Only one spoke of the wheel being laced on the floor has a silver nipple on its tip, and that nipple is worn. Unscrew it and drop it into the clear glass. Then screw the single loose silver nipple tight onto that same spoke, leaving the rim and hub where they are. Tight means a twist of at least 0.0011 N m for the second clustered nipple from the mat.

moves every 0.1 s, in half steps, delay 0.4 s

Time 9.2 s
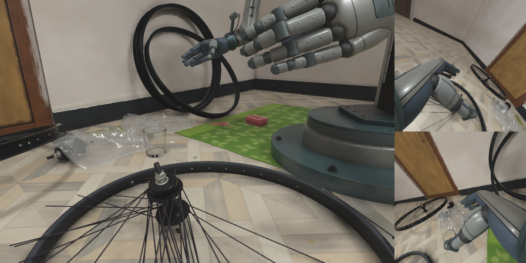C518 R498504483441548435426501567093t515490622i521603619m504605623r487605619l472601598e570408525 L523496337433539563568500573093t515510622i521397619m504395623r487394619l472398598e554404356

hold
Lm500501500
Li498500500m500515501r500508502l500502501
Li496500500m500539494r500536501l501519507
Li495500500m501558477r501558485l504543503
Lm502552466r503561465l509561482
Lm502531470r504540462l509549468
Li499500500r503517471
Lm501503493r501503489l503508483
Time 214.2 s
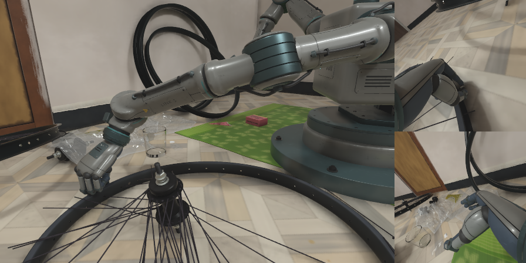C518 R503540512441548435426501567093t515490622i521603619m504605623r487605619l472602598e595448542 L435579387493599513564495576001t515467622i516438622m506464587r491469578l482467570e533504370

L502510498
L498508496
L497508494
L497508492
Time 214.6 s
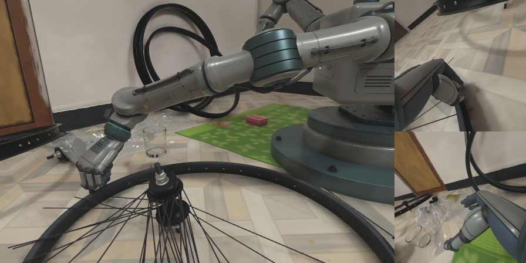C518 R503540512441548435426501567093t515490622i521603619m504605623r487605619l472602598e595448542 L435578389492599513564495576001t515467622i516438622m506464587r491469578l482467570e533503370

L497500494
L496490498
L499486506
L505490513
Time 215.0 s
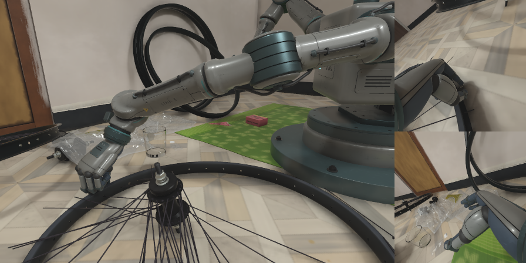C518 R503540512441548435426501567093t515490622i521603619m504605623r487605619l472602598e595448542 L435579388493599513564495576001t515467622i516438622m506464587r491469578l482467570e533504370

L505498511
L504506502
L502510498
L499508494
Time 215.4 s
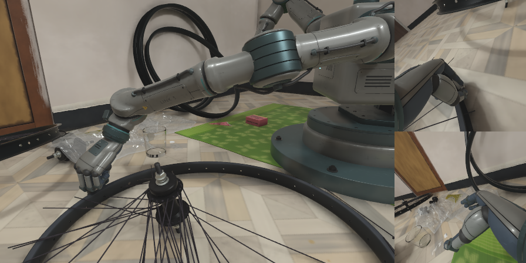C518 R503540512441548435426501567093t515490622i521603619m504605623r487605619l472602598e595448542 L435578388493599513564495576001t515467622i516438622m506464587r491469578l482467570e533504370

L497508494
L499508492
L497500494
L496490498
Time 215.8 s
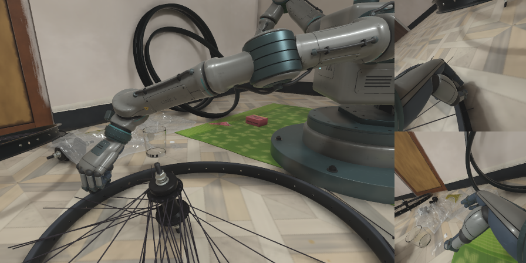C518 R503540512441548435426501567093t515490622i521603619m504605623r487605619l472602598e595448542 L435579388493599513564495576000t515467622i516439622m506464587r491469578l482467570e533503370

L499486506
L505488513
L505498511
L504508502
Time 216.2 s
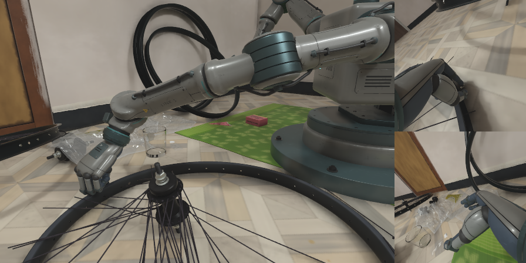C518 R503540512441548435426501567093t515490622i521603619m504605623r487605619l472602598e595448542 L435579387493599513564495576001t515467622i516438622m506464587r491469578l482467570e533504370

L502512498
L498508496
L497508494
L497510492
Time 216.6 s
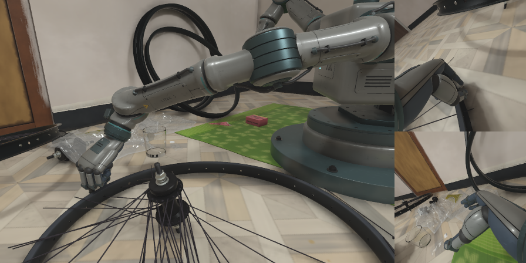C518 R503540512441548435426501567093t515490622i521603619m504605623r487605619l472602598e595448542 L435578389492599513564495576001t515467622i516438622m506464587r491469578l482467570e533503370

L497504492
L495496493
hold
hold
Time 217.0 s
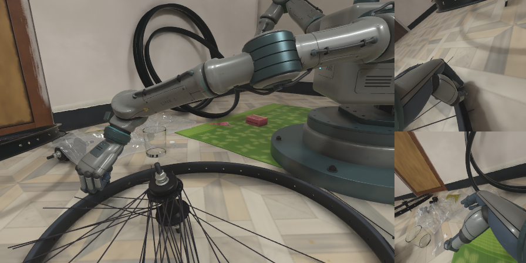C518 R503540512441548435426501567093t515490622i521603619m504605623r487605619l472602598e595448542 L435579388493599513564495576001t515467622i516438622m506464587r491469578l482467570e533504370

hold
L503490508
L506484517
L507492513
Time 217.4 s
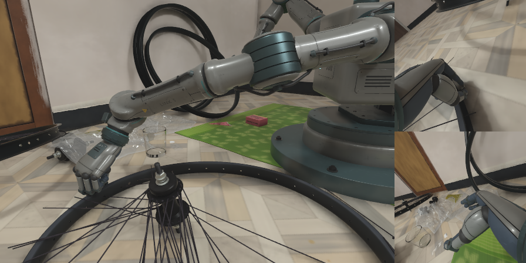C518 R503540512441548435426501567093t515490622i521603619m504605623r487605619l472602598e595448542 L434579386493599513564495576001t515467622i516438622m506464587r491469578l482467570e533504370

L506508503
L502512498
L499508494
L499508494
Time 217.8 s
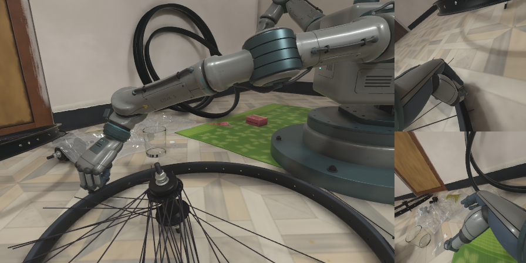C518 R503540512441548435426501567093t515490622i521603619m504605623r487605619l472602598e595448542 L435577389492599513564495576001t515467622i516438622m506464587r491469578l482467570e533503370

L497508492
L497500494
L496490498
L499486506
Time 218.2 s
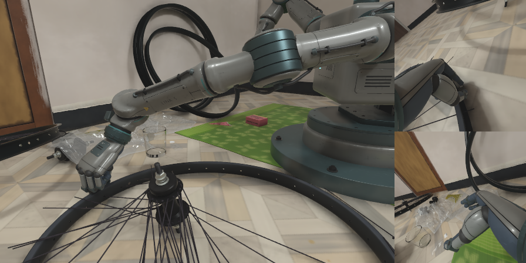C518 R503540512441548435426501567093t515490622i521603619m504605623r487605619l472602598e595448542 L435579388492599513564495576001t515467622i516439622m506464587r491469578l482467570e533503370

L505490513
L505498511
L504506504
L500510498
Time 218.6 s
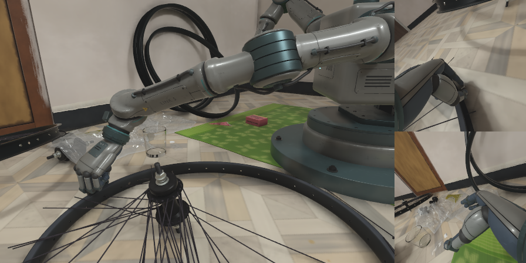C518 R503540512441548435426501567093t515490622i521603619m504605623r487605619l472602598e595448542 L435578387493599513564495576001t515467622i516438622m506464587r491469578l482467570e533504370

L499508494
L499508494
L499508492
L497500494
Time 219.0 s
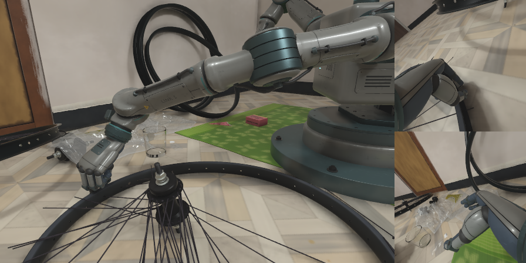C518 R503540512441548435426501567093t515490622i521603619m504605623r487605619l472602598e595448542 L436578389493599513564495576001t515467622i516438622m506464587r491469578l482467570e533503369

L494490497
L497486506
L505490513e500498496
L507500511e503504494
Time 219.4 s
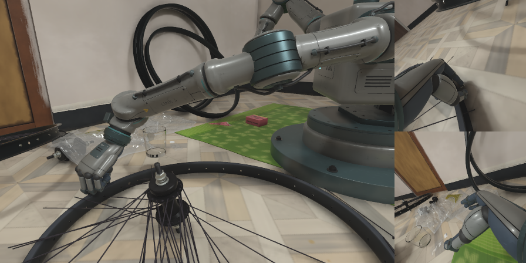C518 R503540512441548435426501567093t515490622i521603619m504605623r487605619l472602598e595448542 L435580387493599513564495576001t515467622i516438622m506464587r491469578l482467570e533504370

L504508502
L500508498
L499506494
L499508494
